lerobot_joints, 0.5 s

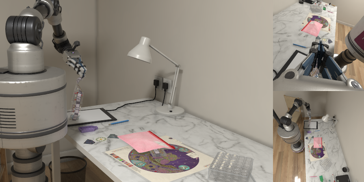R joints -11 69 68 145 -95 153, 475 -67 267, -54 -69 -49, -79 61 0, 1. Torso joints 176. Camera -1268 -759 631, 95 22 -24, 23 -97 2
{"j1.pos": -10.7, "j2.pos": 68.6, "j3.pos": 68.1, "j4.pos": 144.6, "j5.pos": -95.4, "j6.pos": 152.8, "grip.pos": 1, "t1.pos": 176.2}

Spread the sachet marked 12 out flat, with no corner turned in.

{"j1.pos": -11.5, "j2.pos": 69.7, "j3.pos": 67.1, "j4.pos": 142.0, "j5.pos": -92.5, "j6.pos": 150.1, "grip.pos": 1, "t1.pos": 176.2}
